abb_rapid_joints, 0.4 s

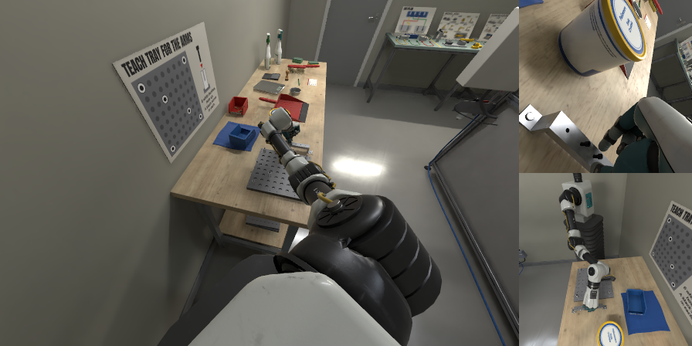R joints 32 35 55 -8 -74 36, 455 -654 956, -29 -19 -94, 54 -84 0, 5, tips 15 32 124, 15 61 126, 6 44 74, -10 40 66, -22 39 59. Torso joints 444. Base. Head -43 50. Camera 49 -58 1542, 47 -43 -77, -68 -74 0
MoveAbsJ [31.8,35.4,55.4,-8.2,-73.8,35.7], vmax, fine, tool0;
g_MoveTo 5.4;
Set_thumb [14.7,32.2,124.5];
Set_index [15.3,61.5,125.9];
Set_middle [6.3,43.7,73.9];
Set_ring [-9.7,40.2,66.1];
Set_little [-21.8,39.4,59.3];
Set_torso [444.1];
Set_base [0.0,0.0,0.0];
Set_head [-42.6,50.1];

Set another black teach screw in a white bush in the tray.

MoveAbsJ [31.8,35.3,55.2,-8.5,-73.5,35.8], vmax, fine, tool0;
g_MoveTo 0.4;
Set_thumb [14.7,37.2,124.5];
Set_index [16.3,54.5,125.9];
Set_middle [6.3,43.7,74.1];
Set_ring [-9.8,40.2,66.2];
Set_little [-21.4,39.2,58.5];
